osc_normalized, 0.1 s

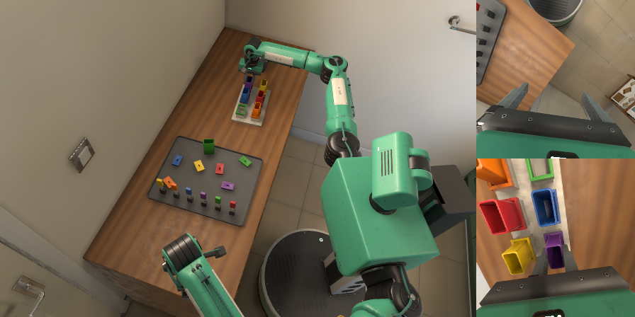R 307 -844 902, 0 0 -100, 94 -34 0, 27. L 617 117 1092, 0 0 -100, 0 100 0, 110. Base. Camera 558 349 2052, -11 -54 -84, -99 11 6

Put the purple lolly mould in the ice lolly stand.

[0.000, 0.000, 0.000, 0.000, 0.000, 0.000, 0.27, 0.000, 0.000, 0.000, 0.000, 0.000, 0.000, -1.00, 0.000, 0.000, 0.000]
